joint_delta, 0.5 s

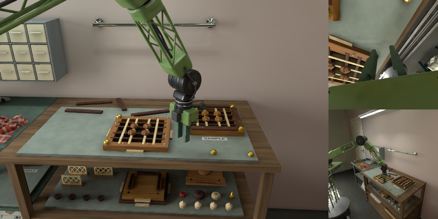R joints 8 62 86 0 32 1, 964 -125 70, 0 0 -100, -16 -99 0, 32. Torso joints 816. Base. Camera 274 -727 625, 63 65 -42, 71 -70 -1

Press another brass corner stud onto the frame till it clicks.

R541553350498593461500 B500500500
